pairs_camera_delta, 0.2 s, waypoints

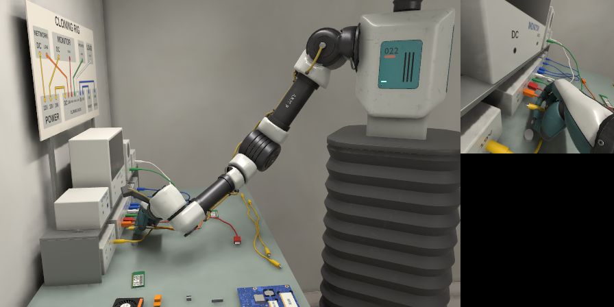R -279 227 1086, -49 81 33, -11 -44 89, 0, tips 18 35 107, 19 55 108, 7 45 62, -10 43 56, -22 42 51. Base. Camera 470, 0 -98 -21

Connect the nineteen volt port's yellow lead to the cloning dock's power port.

position x=-4 y=+1 z=+0 rotation rx=-0.2 ry=+0.1 rz=+0.0 grip=-1 thumb thumb_x=+1 thumb_y=+7 thumb_z=-3 index index_x=+2 index_y=-6 index_z=-3 middle middle_x=+0 middle_y=+0 middle_z=+1 ring ring_x=+0 ring_y=+0 ring_z=+0 little little_x=+0 little_y=+0 little_z=+0 | base forward=+0 left=+0 turn_left=+0.0
